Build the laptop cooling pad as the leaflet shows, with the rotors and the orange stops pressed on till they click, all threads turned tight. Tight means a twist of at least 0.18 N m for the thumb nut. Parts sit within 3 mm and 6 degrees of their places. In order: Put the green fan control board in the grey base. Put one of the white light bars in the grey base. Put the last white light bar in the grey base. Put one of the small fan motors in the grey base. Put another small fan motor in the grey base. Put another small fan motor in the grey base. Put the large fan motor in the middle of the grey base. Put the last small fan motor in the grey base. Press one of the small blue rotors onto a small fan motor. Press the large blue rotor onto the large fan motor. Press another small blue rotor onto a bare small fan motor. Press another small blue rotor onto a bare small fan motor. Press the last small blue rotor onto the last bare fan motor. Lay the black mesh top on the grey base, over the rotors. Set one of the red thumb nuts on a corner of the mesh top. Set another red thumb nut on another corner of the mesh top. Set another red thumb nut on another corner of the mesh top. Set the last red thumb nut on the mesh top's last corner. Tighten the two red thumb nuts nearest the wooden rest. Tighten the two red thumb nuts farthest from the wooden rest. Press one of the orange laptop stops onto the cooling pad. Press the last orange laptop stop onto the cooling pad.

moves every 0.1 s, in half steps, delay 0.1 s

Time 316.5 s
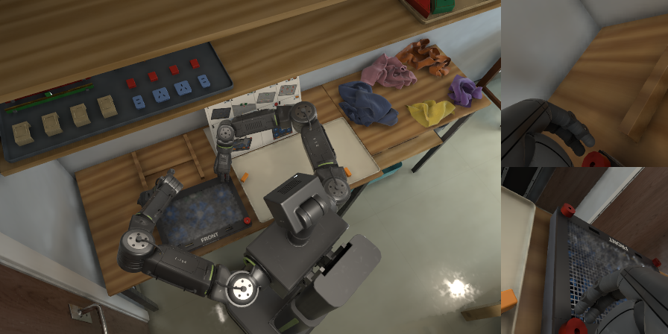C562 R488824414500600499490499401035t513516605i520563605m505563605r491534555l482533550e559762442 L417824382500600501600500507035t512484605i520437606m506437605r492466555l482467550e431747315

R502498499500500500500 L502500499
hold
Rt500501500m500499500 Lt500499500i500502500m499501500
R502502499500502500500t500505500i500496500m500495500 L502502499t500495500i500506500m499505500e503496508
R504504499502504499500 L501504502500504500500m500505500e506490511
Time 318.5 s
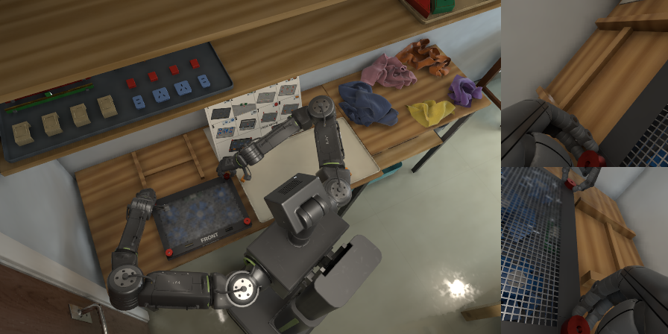C562 R488826414502600500402502520018t512525604i520556605m505554605r492534550l482533545e574756444 L418826383500600498514498401019t512476604i521446605m505444605r492466549l482466544e426754291

R497496499503626501500t502507498i499497499r500501499e375456470 L499498498503612497500t500489497i499507498r500499500l500499499
R497498499502628499500t503513497i499494499m500496499l500501500e355418449 L502498499503614497500t500486496i498508498m500507498r500499499
R500498500504630499500t504520493i499491497m499492497e346392423 L502498499503616497500m500506498
R501496502504630499500t505523492i499490497m499490496r500501499l500501499e354392403 L503498501503614497500t500487496r499499499
R501494502504618499500t506521493m499491497e380414404 L504496501501604497500t500488497i499507498m500505498
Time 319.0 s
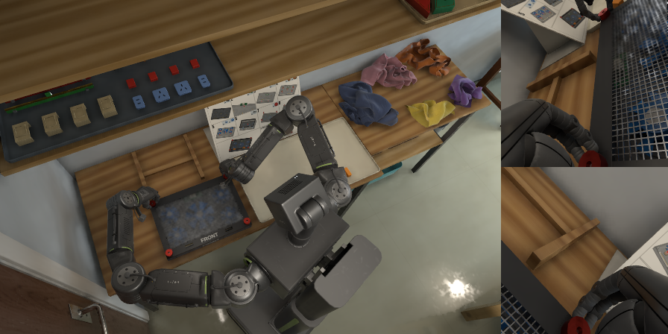C562 R488826414500600498456502590018t511524604i519555605m505554605r492535548l482535544e550747437 L417826383499600499439499421018t513476604i520446605m505445605r492465548l482465543e426765298

R501494502504580499500t506520493 L504496501501570497500t499490497
R501496502503542497500t505519494i499492498m500494498 Li499506498
Rt504516495i499493498m501495498 Lt499491498m501504499
R504496499t503513497i499494499m501496499 Li499505499m501503499
Rt503510497i499496499m500497499
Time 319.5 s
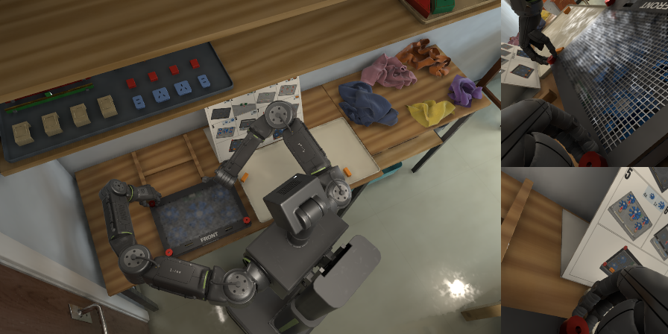C562 R488825414500600500509500600017t513525604i520555605m505553605r492536547l482535543e535736425 L417826382500600501410500457019t513477604i520447605m505445605r491464547l482465543e428768311

Rt502505499i500498500m500499500 Li499504499m500503499
Rt502503499r500500501l501499501 Lt499492498i499503499m500502499
Rm500499499r500499502l501499502 Lt499493498i499502499
R504496501t501503499i499498499m500499499r500499503 Lt499494499i500501500m500501500r500500501l500500501
Ri499497499l500499502 Lt500493499
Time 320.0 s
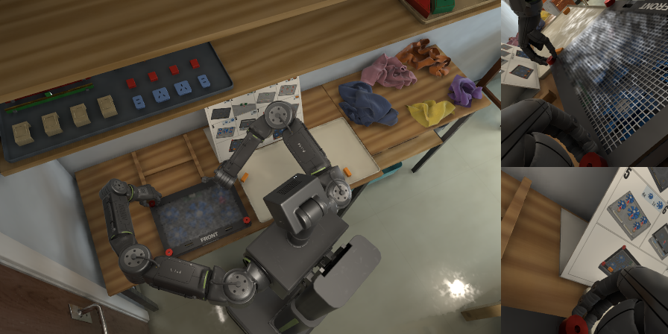C562 R488825414501600500509500600019t514524604i520557606m505555605r492535549l482534544e534736425 L417825383500600500409500458020t512478604i520447605m505445605r491464547l482465543e428768311

Rt501505499i499496499 Lt500490497i499503499m500503499
Rt501510498i499494499m500497499 Lt500492498i499503499m500503499
R504498501t501513496i499493498m500495498r500501498l500501499 Lt500494498i499502499m500502499
Rt501512497l500501498 Lt500493498l501501500
Rt501510497m500496499 Lt500492498
Rt500504499i500497500m500499500r500499500l500499500e498492494 Lt500496500i500501500m500501500l501500500
R503496501498496501500t500499500i500501500m500501500r500500501l500500501e499482490 L504496501500498500500t500501500i501500500m500500501l500499500
R502494499500488500500t500499500m500502500r500500501l500500501e500474487 L504494501500488500500t500501500i500499500m500499500
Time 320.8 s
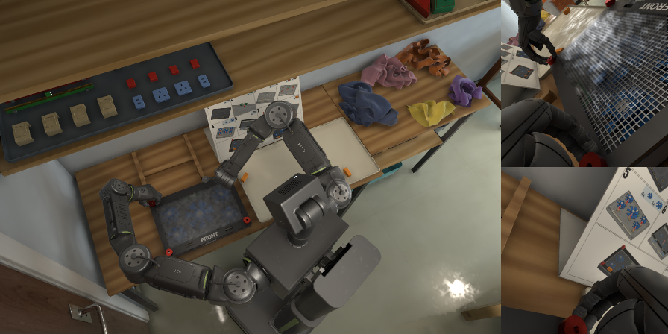C562 R488825414501600500509500600019t514524604i520556605m505554605r492535549l482534544e535735425 L417825383500600500409500458021t512478604i520446605m505445605r491464548l482465544e428768311

R504492499500476500500t500499500i500502500m500502500r500500501l500500501e505472490 L502494499500476500500t500502500i500498500m500498500
R502494499500448500500t500498500i500503500m500503500e522474501 L502494499501452502500t500502500i500497500m500497500
R502496499500416500500t500496500i500504500m500504500 L502496499501424502500t500503500i500496500m500496500e488482434
R504498499498390501500t500494500i500505500m500507500r500499502l501499502e580506553 L504496499500402500500t500504500i500493500m500494500r500500501l500502502
R505498496498376501500i500503500r500498503e614544583 L504496499500390500500r501503503l500501503
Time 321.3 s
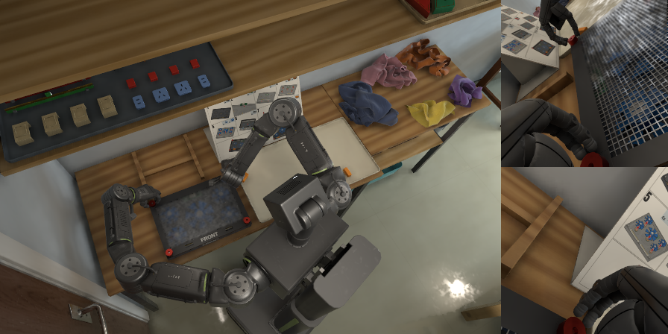C562 R488824414501600500474500597027t513520605i520561605m506559605r492535550l481534546e538730424 L417825383499600500427499431028t512482604i520442605m505441606r491464548l482465544e426766304

R506500498499372503500t499497500l501499502e640580597 L504496499500386500500r500502504l501502504
R504500501499372503500t499498500r500499502e649596586 L504498501502386499500
R503498503501376504500r500500502l500500501e641594563 L504498501504390499500r500500502l501501502e502440476
R504498505501378504500l500500501e614572541 L506498498504394499500t501500500r500500502e506466487
R503498503499388504500l500500501e579542521 L506496498504402499500l500500502e502492495
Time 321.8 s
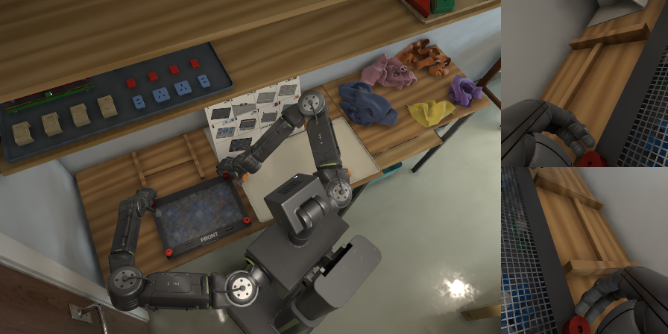C562 R488824414502600500407502538035t513516604i520563605m506563605r492533554l482533548e564743440 L417825383499600498501498400035t512485604i520437605m505437606r492466553l482467548e426756291

R501498502499400503500r500501501l500500501 L503496501503412501500r500500502
R501498502497410503500l500500501e507478495 L499496503503418501500
R497496503499414503500e503504501 L498496501503422501500
R495496504499414504500e510556511 L500496500501420502500
R499496503499410503500 L500498500501418502500
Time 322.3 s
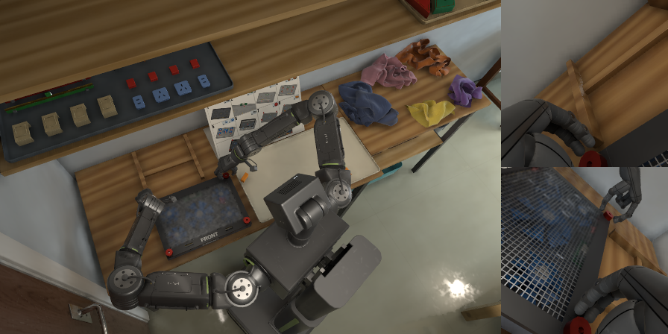C562 R488825414502600501406502467035t513515604i520563605m506564605r492534555l482533550e573745442 L417825382501600500560499420035t513485604i520437605m505437606r492467555l482467550e426755292

R503498501497398503500 L503498501501410502500e503500563
R504498499496386501500 L502500499500400500500e508492584
R501498496496376501500 L502500499498392501500e518466600
R501498496498372501500e411532487 L502498499498388501500e530450617
R501498496498400501500 L501498497499412503500e531456599
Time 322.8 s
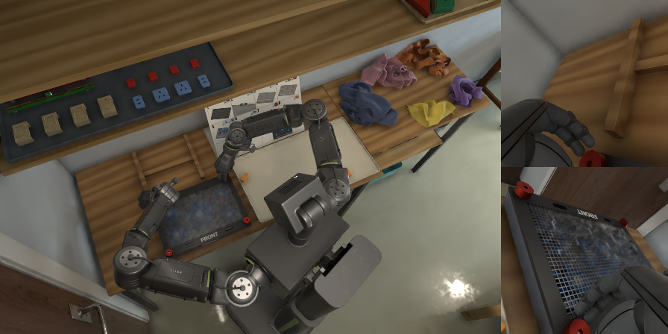C562 R488824415500600500457501410035t513515604i520563605m506563605r492534555l482533550e569760443 L417825383501600500597499478035t513485604i520437605m505437606r492467555l482467550e427753305

R501498497500442500500 L501494497499448503500
R501498497
hold
hold
R500498500500500500500 L502500499
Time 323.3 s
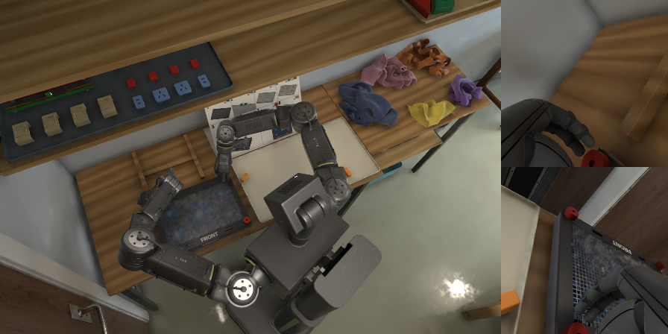C562 R488824414500600500491500400035t513515604i520563605m506563605r492534555l482533550e559762442 L417824383500600500600500508035t513485604i520437605m505437606r492467555l482467550e431747316

hold
hold
R499504498t500504500i500496500m500496500 L500502500t500496500i500504500m500505500e504498511
R497508497500504500500t500505500i500495500m500495500 L498504501498504501500t500495500i500505500m500506500e505492509
R497508497500514500500t500505500i500495500m500495500 L498504501498514501500t500495500i500505500m500506500e503492501
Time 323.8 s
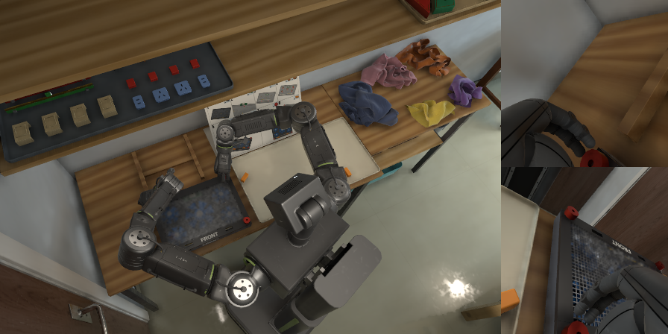C562 R488824415500600500490500400031t513517605i520561605m505561605r492534555l482533550e559762442 L417825383500600500600500508031t513483604i520439605m505439606r492467555l482467550e431747317

R499504498500528500500t500504500i500495500m500495500 L499502498500528500500t500496500i500505500m500505500
R502500499503562501500t500504500m500496500e546488509 L501498497500556500500t500496500
R502498499503594501500t501509498i500496499m500496499 L503498497500584500500t500492498i499504499m500505498l500500499e480508431
R503498497501616502500t502522492i499491497m499491496r500500498l500501498e571458509 L503498497500604500500t501482494i498508497m499509496r500500498l500500498e475524405
R501498497499624503500t504530486i498485494m499486493l501500498 L503498497502610499500t502477491i498511496m499511494l501500498e476542396
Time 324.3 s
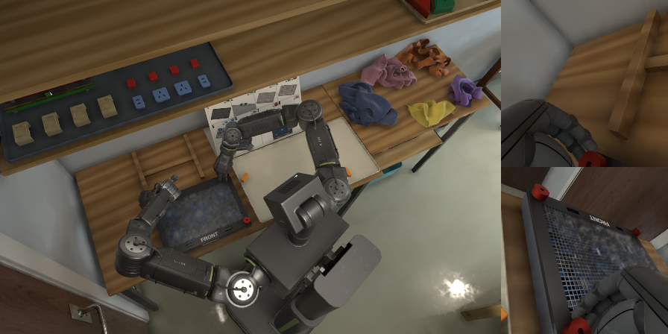C562 R487826415501600501453502412019t513524604i520555605m506556605r492534555l482533550e565761443 L417825383500600499596500472020t513477604i520445605m505444605r492467555l482467550e430746312

R501496497499614503500t503526489i498487496r500500497l501500498 L501498497502602499500i499512496m500512495r500500497l501499498
R501494497497600503500t502526489i498486495m500485494l501500498e509424488 L499496498502590499500t502478491i499513495m500513494l501499498
R502496495496590501500t501524491i498487496m500486495r499500498l500500498e509462495 L502498499502582499500t501479492i498513496m500512495r500500498e495518451
R502496495496594501500t501521492i498490497m499489496r499500498l500500498e519526506 L502498499500586500500t501481493i498511497r500500498l500500498e498518463
R503496497498604501500t502515495i499493498m499492497r500500498l500500498 L502498499500592500500t500483494i498509497m500510496r500500498
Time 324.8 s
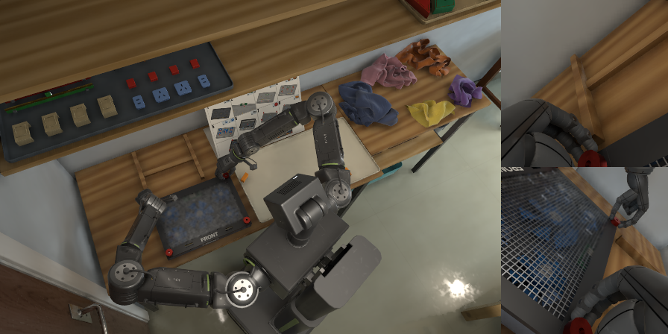C562 R488826414501600501404501471017t512525604i520553605m506556605r492534551l483533546e572747442 L417826383500600499555499417018t514475604i520445605m504445605r492466551l483466547e426751295

R500496500501616502500t503508498i499496499m499494498r500500498 L502498499502598499500t500485495m500508497r500500498l500500498e498522482
R499496503503620503500t504505499i500498499m500495498r500501498l500501498 L499498498502600499500t499487496i499508498r500500498
R499496503503622503500t502503500m500496499l500501499e432530494 L499498498502604499500m501507497r500499498l500500498
R498496501503624501500m500495498e404496485 L500496500504608499500l500499499
R500496500501628502500t501509498i499495499m500493498r500501499l500501500e374452466 L502496499503612497500l500499499
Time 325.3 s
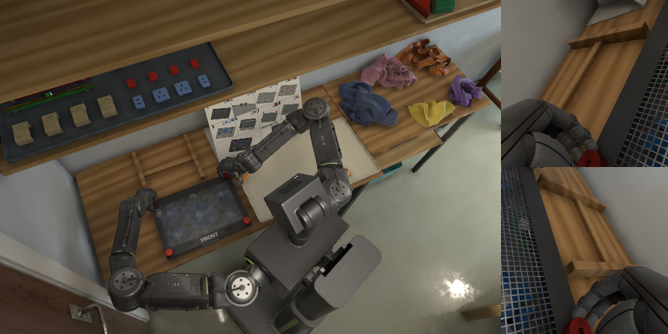C562 R488826414501600499414501551019t513524604i520555605m505556605r492535549l482534544e570757443 L417826383498600498486498401018t514476604i520445605m505445605r492466548l482466544e426757291

R500498500502630499500t501513496i499494499m500492497e352404440 L502496499503614497500
R503496501504630499500t502512497l500501499e347382414 L502498499503616497500r500499499
R503496501505630496500r500501499e358390397 L502498499501614497500t498488496
R503494501505604496500t503509498m499493498e398424415 L504496499501592497500
R503494501504564499500t502508498i499496499m499494498 Lr499499499
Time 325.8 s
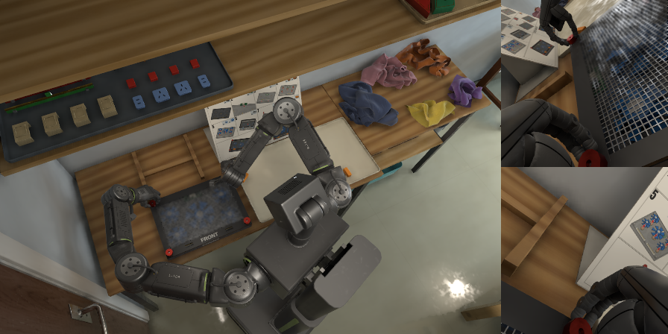C562 R487826414500600499489501599018t512524604i520554605m506556605r492536548l482535543e542740431 L417826383499600500418499443018t513476604i521445605m505445605r492465547l482465543e426767304

Rt502507498i499497499m499495498 L504496501t499486495i498509497m500509497
R504496499t501504499i499498500m500497499r500500501l500499501 L504496501498506501500t500484495
Ri499499500r500499502l500499502 Lt500482494i498511496m499511496
R504498499 Lt500481494
Rt500503499m500498499 L504496499500500500500t500486496i499508498m500507497
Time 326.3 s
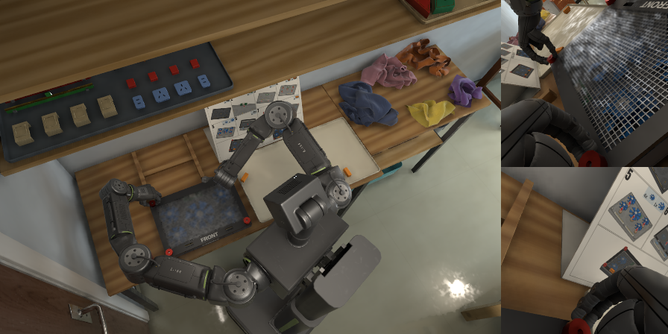C562 R487825414500600500508500600019t513523605i520554606m505556605r492536549l482534544e535736425 L417826383500600500410500457018t513476604i520446605m505446605r491464547l482465543e428768311

R504498499499498498500t500501500i500499500m500499500r500500499l500500499e495492493 L504496499500498500500t500496499i500502499m501502499
R504496499500494500500t500499500i500501500m500501500e495482487 L502496499500494500500t500501500i500499500m501499500
R504494499500484500500t500499500m500501500e498472484 L504494499500484500500t500501500i500498500m500498500
R504492499500468500500t500498500i500502500m500502500r500501499 L504492499500470500500t500501500i500498500m500498500
R502494499500436500500t500497500i500502500m500503500 L504492499500440500500t500502500i500497500m500498500
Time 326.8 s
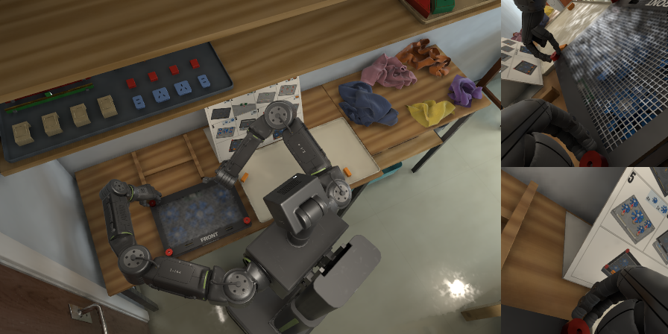C562 R487825414500600500503500600022t513522605i520556606m505557606r492535548l481534544e534733423 L417825383500600500412500452022t513478604i520444605m506443605r491464547l482465543e428767310

R502496499500404500500t500494500i500507500m500506500r500500501l500500501 L502496499500414500500t500505500i500495500m500494500r500500501l500500501e490480423
R504498499500382500500r500498503e593516565 L502496499500396500500t500506500i500495500r500501503
R505498496498374501500r500498503l501499504e624556588 L502496499501388502500t500504500r500502506l500502504
R504500499498372501500r500498503e646590595 L504498501503386501500r500500504l500501503
R503498503499374503500r500498503e646598578 L504498501503388501500r500500502l501502503
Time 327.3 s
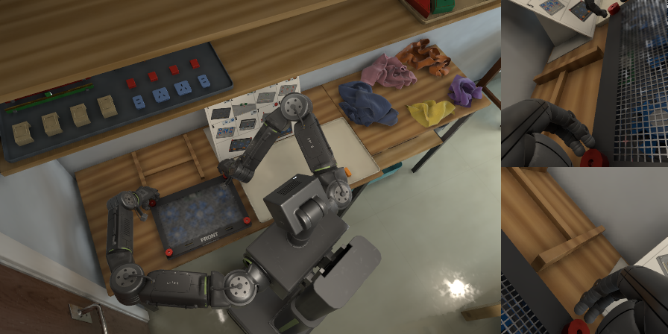C562 R487825414502600499435501576035t513516605i520563606m505563606r492534551l482533546e548733431 L416825383499600498460498408034t512484604i520438605m506437605r491466551l481466546e426763296

R504498505501376504500r500500502l500500501e629580553 L506496498504392499500r500500502l501501502e504446482
R504498505501380504500r500500502l500500501e600558531 L506496498504396499500l501501502e501478491
R503500503499392504500l500499502e560526513 L504496501504406499500
R500498500497404503500r500500502l500500501e526492502 L501496502504414501500r500500502l500500501
R499496503497414503500l500500501e503484497 L499496503503420501500
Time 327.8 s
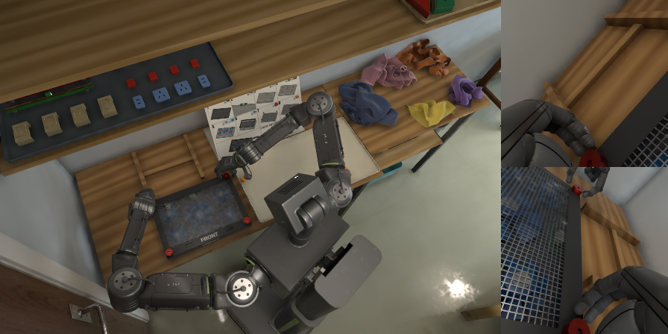C562 R488825414502600501400502498035t513516605i520563606m505563606r492533554l482533549e571747442 L417825383500600499534499406034t513484604i520438605m506437605r491466554l482468549e426754290

R497496503499416504500l500500501e504526505 L500498500503422501500
R497496503499412504500r500501501 L500496500501420502500l500499501
R500498500499404503500 L502498499501416502500
R502498499498392501500 L503498501498406501500e504502573
R501498497498382501500 L502500499498396501500e512482589
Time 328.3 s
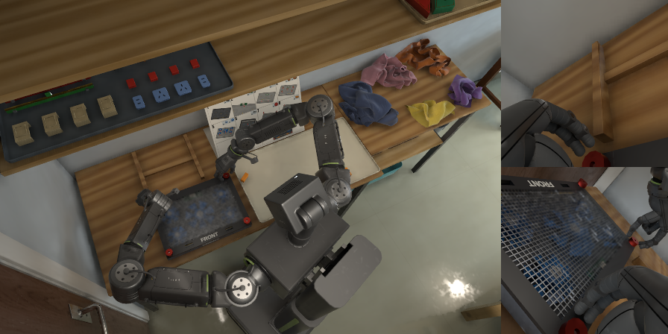C562 R488825415501600501422502438035t513516605i520563606m505563606r492534556l482533550e573753443 L417825383500600500581500441035t513484604i520438605m506437605r491466555l482467550e426755296

R501498497496374501500 L502500499498388501500e523458608
R501498497496382501500e414530485 L502498499498394501500e533448611
R501496497498416501500 L502496499499426503500
hold
hold
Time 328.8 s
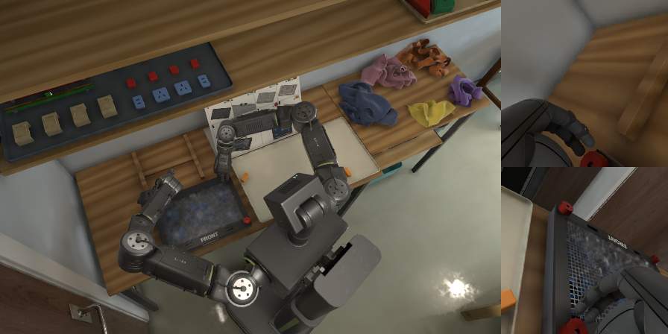C562 R488825415500600499488499401035t513516605i520563606m505563606r492534556l482533550e560762442 L417825383500600500600500506035t513484604i520438605m506437605r491466555l482467550e430749315

hold
L501498497
R500500500500500500500
hold
Rt500504500i500495500m500496500 Lt500497500i500502500m500503500
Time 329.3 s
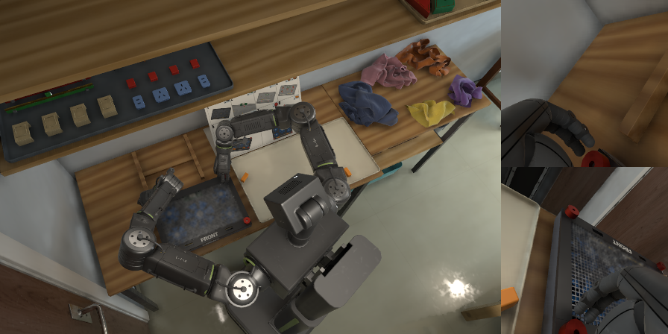C562 R488825414500600500492500400035t513516605i520563606m505563606r492534556l482533550e558762441 L417825383500600500600500508035t513484604i520438605m506437605r491466555l482467550e431748317

R504502499500502500500t500505500i500493500m500494500 L500500500t500496500i500504500m500505500e505490509
R504506499500508500500t500505500i500493500m500494500 L501504502500504500500t500496500e505490509
R504506499500518500500t500505500m500495500 L501502502500516500500t500496500i500504500m500505500e502490499
R502502499500532500500t500501500m500499500 L501502497500532500500i500504500m500504500
R501500497500566500500t501510497i499493498m500494498r500500499l501500499 L501498497502560499500t500497500
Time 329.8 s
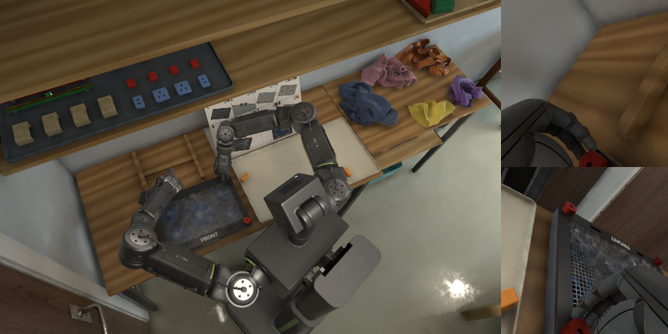C562 R488825414500600500485500401022t513522605i520556606m505557606r492534556l482533550e559763442 L417825383500600499600500503024t513479604i520442605m506443605r491466555l482467550e431747317

R502500499501596502500t501517495i499490497m499491497r500500497l501500498e565474511 L503500497502586499500t500500501i500499500m500501499
R502498499501618502500t501513496i499492497m499493497 L503498497500604500500t501484495i499506498m499508496r500500499l501500499e475528405
R502498499501622502500t501514496i499491498m500493497l501500498 L503498497500608500500t503469487i498514495m499515493r500500497l501500498e476546402
R500498500499614503500t502515495i498491497m500492496r500500498l500500498 L501498497502600499500t504465482i497518494m499519491
R502496499499602503500t502516495i498490497m500492497r500500498l500500498e509434490 L499498498503590501500t503469485m499518492l501500498
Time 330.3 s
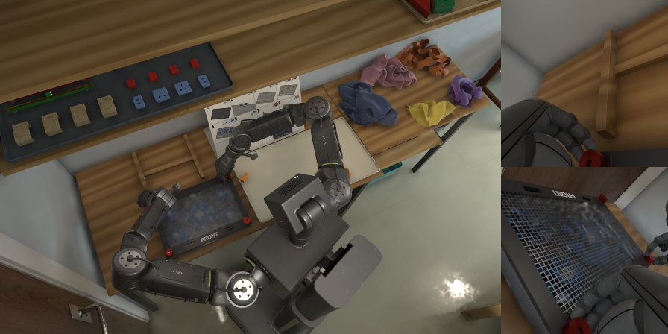C562 R488826415501600502423502436018t513524604i520554605m505555605r492534553l483533548e571756443 L417826383500600499582499442018t513475604i520444604m505445605r491466553l482467549e427749303

R505498496496592501500t501514496i498491497m500493498r499500498l500500498e514482497 L500498500502586499500t503471486r500500498l500500498
R502498495496598501500t500513496m500494498r499500498l500500498e523542507 L502498499500590500500t502474488i499515495m500516493r500500498e497512461
R501498497499608503500t501511497i499492498r500500498 L501498497500596500500t501480493i500511497m502511496r500500498l500500498
R500496500501616504500t503510497i499493498m500494497r500501498l500501498 L502498499502600499500t499485495i500509498m501509497r500500498
R501496502503620503500t504509498m500494498r500501498 L500498500502602499500t499491497i499506499m500507498r500500498l500499498
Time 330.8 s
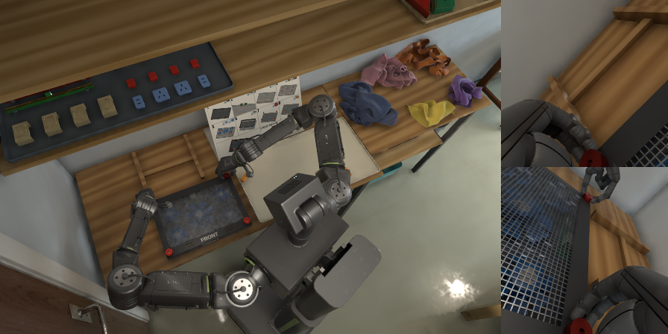C562 R488826414502600500400502504018t511524604i520554605m505556605r492534550l482533545e575753443 L417826383500600498528498404017t513475604i521445605m505445605r492466551l482467546e426752292

R500496500501622502500t504508498i498494498e423518491 L500498500502604499500t500494498i499504499m500505498r500499498
R500496500501626502500r500501499l500501499e388472478 L502498499504610499500t499496499i499503499m501504499r500499498l500499498
R500496500502628499500t502508498r500501499e363430459 L502498499503612497500i499504499
R502498499504628499500t502510497i499493498e345394431 L504498499503614497500t499490498i499506499m500506498r500499499
R502496499504630499500e348384409 L504498499501614497500t500485496i499508498m499509497
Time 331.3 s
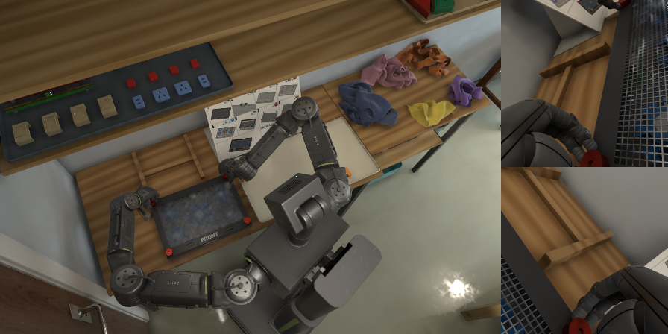C562 R488826414500600498442502581019t513524604i520554605m505556605r492535548l482534543e559754441 L417825383499600499452498412019t513477604i520444605m506445605r492465548l482466543e426762294

R503496501504628499500t502512497i499492498m500493498r500501499l500501500e365398399 L504498499501612497500t500486496
R503494501504598499500t503513496i498491497m500492497e407434420 L504498499501584497500t500488497m500508497l500499500
R502494499503556497500t503514496 L504498499500548500500t500491497i499506498m500506497
Rt503513496i499493498m500494498 L504498499500518500500t501493498i499504499m500505498r500499499
Rt502509498i499495499m500496499 Lt500496499i499503499m500504498r500499500
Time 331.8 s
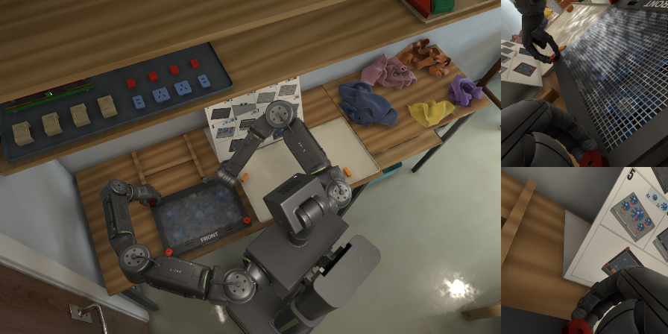C562 R487826415500600500508500600018t513524604i520554605m505555605r492536547l482535543e535736426 L417825383500600500410500457018t512476604i520445605m505446605r492464547l481465543e428767311

Rt502508498m501497499 Lt500494499
Rt501507498 Lt501492498i499504499
Rt501506499i499495499 Lt501491498i499505499m500505498
Rt501504499i499496499m500497499 Lt501492498i499504499
Rt500502500i500498500m500499500e499494496 Lt500497499i500502499m500502499
R504496499500496500500t500500499i500501500m499500500e497488491 L503496497500496500500t500501500i500499500m500499500
R504494499500488500500t500499500i500501500m500501500e500476487 L503494497500488500500t500501500
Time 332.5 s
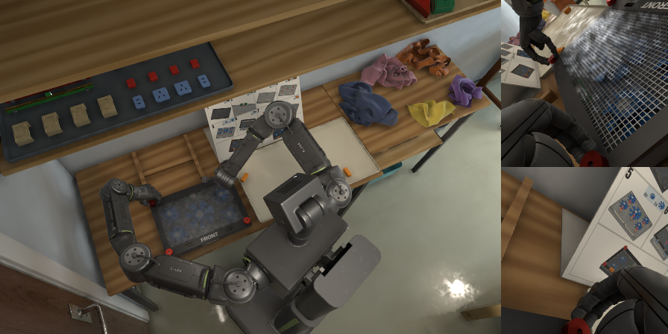C562 R487826414500600500509500600020t513523604i520555606m506556606r492536547l482535543e534735425 L417825383500600500410500457019t512477604i520445605m505446605r492464547l481465543e428767311

R504492499500474500500t500499500i500502500m500502500 L503492497500476500500t500502500i500498500m500498500
R502494499500444500500t500498500i500502500m500503500e525474504 L502494499501448502500t500502500i500497500m500498500
R502496499500412500500t500496500i500505500m500504500 L502496499501420502500t500505500i500495500m500495500e488478430
R504498499500388500500t500495500i500507499m500505499r500499501l500500502e580506555 L502496499500398500500t500505500m500494500r500500501l500501501
R505498496498376501500t500496500i500505499r500498505l500498504e616548584 L504496499500390500500i500497500r500503503l501502503
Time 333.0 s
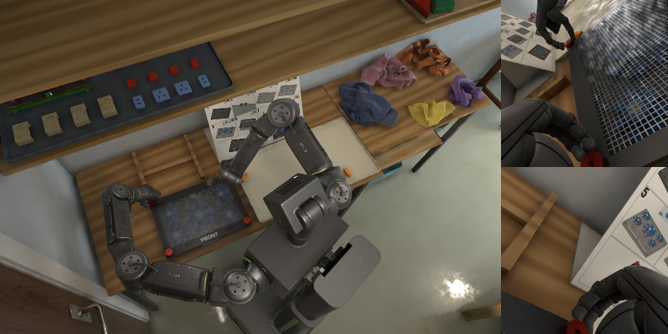C562 R487825415501600500480500598026t513520604i520558606m505560606r492536547l482535543e537730424 L417825383499600500424499435027t512480604i520440605m505442605r492464547l481465543e426766304

R506500498498372501500r500499504l501498505e642584597 L504496501500388500500i500498500r500503504l501503504
R504500501499372503500r500499503l500499503e648596584 L505496502502388499500t501501500r500501505l500501504
R503500503499376504500r500499504e636592563 L504496501504392501500r500500504l500500503e507440483
R503498503499382504500r500499504l500500501e609568538 L506496498504396499500l500500502e506462487
R503498503499392504500l500500501e574538519 L506496498504404499500r500500502e501492496
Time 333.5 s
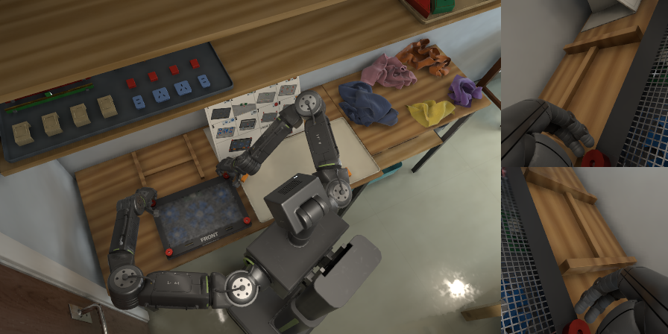C562 R488825414502600500410502544035t513516604i520563605m505563605r492534552l481534548e564743440 L417825383499600498495498400034t513484604i520437605m505437605r492466553l482467548e426754292

R501498502499402504500l501499502 L503496501504412499500l500500501
R501498502499410503500e502478495 L499496503503420501500
R498496505499416503500e500502500 L499498503503424503500
R497496503499416503500e508552510 L500498500501422502500
R498496501497412503500 L502498499501420502500
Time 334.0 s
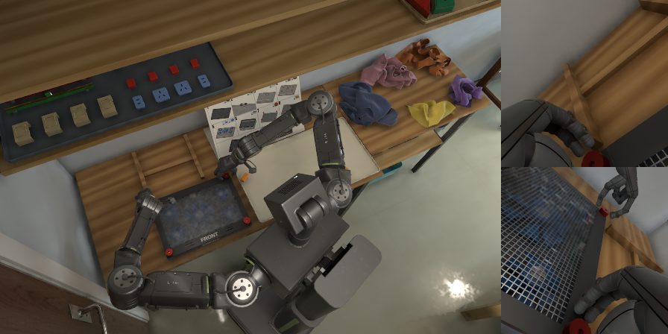C562 R488825414502600501404502472035t513516604i520563605m505563605r492534555l482533550e572745442 L417825383501600499556499417035t513484604i520437605m505437605r492466555l482467550e426754293

R502498499499402503500 L503498501500412500500e504494560
R502498499499388503500 L503498501500402500500e509488580
R501498497498378501500 L502500499498392501500e519468602
R501498497496372501500e413536486 L501498497498388501500e531452618
R501498497496398501500 L501498497497410503500e533452601
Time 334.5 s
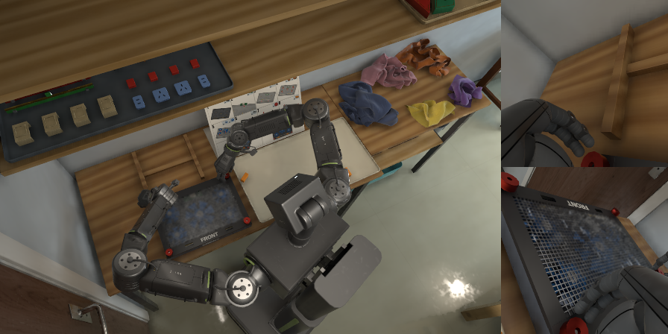C562 R488825415500600501448501415035t513516604i520563605m505563605r492534555l482533550e568760443 L417825383501600501595499469035t513484604i520437605m505437605r492466555l482467550e427752305

R501498497498438501500 L502494499499446503500
L501496497498476501500
hold
hold
hold
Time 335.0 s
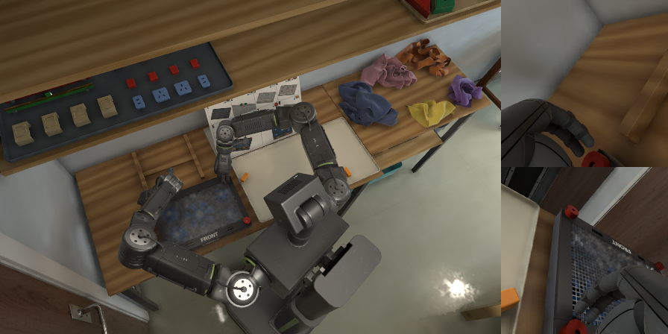C562 R488825414500600499491499400035t513516604i520563605m505563605r492534555l482533550e559763442 L417825383500600500600500509035t513484604i520437605m505437605r492466555l482467550e431746317

hold
hold
R499500498
hold
R499500498
hold
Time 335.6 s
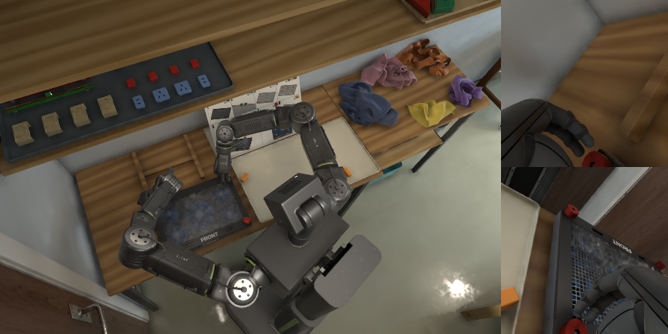C562 R488825414500600500491500400035t513516604i520563605m505563605r492534555l482533550e558763442 L417825383501600500600500509035t513484604i520437605m505437605r492466555l482467550e432746318

hold
R503502497t500502500i500497500m500497500 L502502499501502502500t500497500i500503500m500503500e503498508
R503504497500504500500t500504500i500495500m500496500 L503504501501506502500t500496500i500504500m500505500e505492509
R504504499500514500500m500496500 L503504501501516502500t500496500i500504500e503490501
R502502499500530500500t500504500i500496500m500496500 L502502499500526500500t500496500i500504500m500505500
R502498499502562499500i500496500m500496500e543484508 L503500497500534500500i500504500
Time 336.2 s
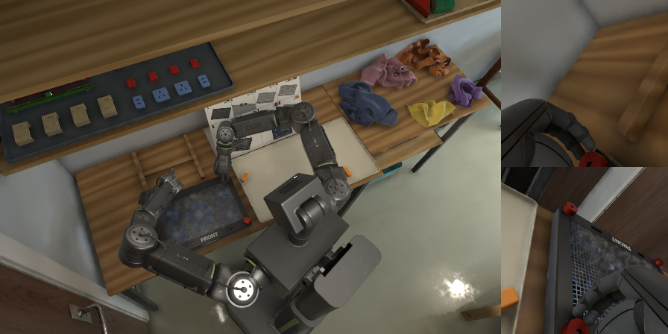C562 R488826414500600500486500401027t513520604i520559605m505559605r492534555l482533550e559763442 L417825383500600500600500504026t513480604i520441605m505442605r492466555l482467550e432745318

R502498499502594499500t500503500m500496500 L502498495500536500500t500497500i500504500
R503498497501616502500t500499500i499500500m500501500e571458509 L501498497500538500500i500501500
R501498497499624503500t501511498i499495499m500495499r500500499 L502498499500536500500t501484496i499506498m500508497r500500499l501500499
R501496497499614503500t503526490i498487496m499488495r500500498l500500498 L502498499500534500500t503473489i498513496m500514494r500500497l501500498
R501496497499600503500t505537481i497480492m499481491r500500497 L502498499502530499500t503470487i498515495m500515493e490512472
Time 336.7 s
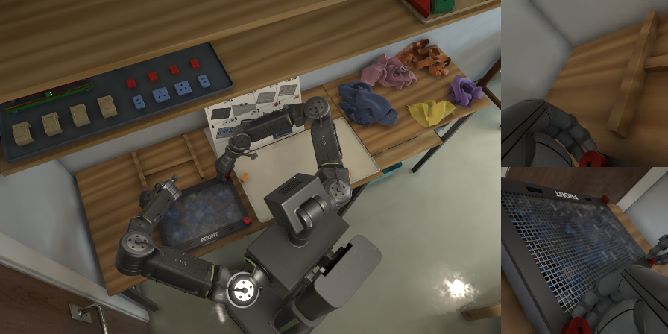C562 R488826415501600501424502435019t513524604i520555605m505556605r492534555l482533550e570756443 L417826383500600499597500477019t513476604i520444605m505445605r492466555l482467549e430744312

R502496495499590503500t504534483i497482493l501500498e506458494 L502498499502528499500t502472488i498516495m500516493l500500498e489518468
R502496493498594501500t503531485m500483493r500500498l501500498e521526505 L502498499502528499500t502475490i499515495m499515494r500500498l500500498e486528467
R501496496499606503500t502526488i499485495m500486494r500500498 L502498499500532500500t501480493i499511497m499512496r500500498e488530466
R500496500501618504500t503522492i500489497m500489496r500500498l500500498 L502498499500534500500t500485495i499508498m499509497r500500498l501499498e489530462
R498496501501626504500t503515495i500493498m500491497r500500498l500500498 L501498497500536500500t500490497i499505499m500506498r500500498
